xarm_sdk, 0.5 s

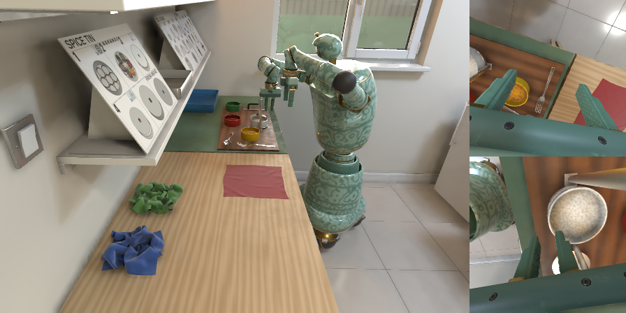R 468 -66 117, 1 -1 -100, 100 -8 1, 22. L 455 179 239, 0 0 -100, 11 99 0, 85. Base. Camera 984 1498 676, -18 -86 -47, -98 19 2
right.set_servo_cartesian([467.6, -65.6, 117.4, 179.5, 0.3, 85.6])
right.set_gripper_position(173)
left.set_servo_cartesian([455.0, 179.4, 238.7, -179.9, -0.2, 173.6])
left.set_gripper_position(655)
base.move(0.0, 0.0, 0.0)

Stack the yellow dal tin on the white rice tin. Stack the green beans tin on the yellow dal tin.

right.set_servo_cartesian([454.4, -73.5, 193.7, 179.6, 0.4, 85.6])
left.set_servo_cartesian([457.1, 179.4, 238.3, -179.5, 0.0, 156.3])
left.set_gripper_position(510)
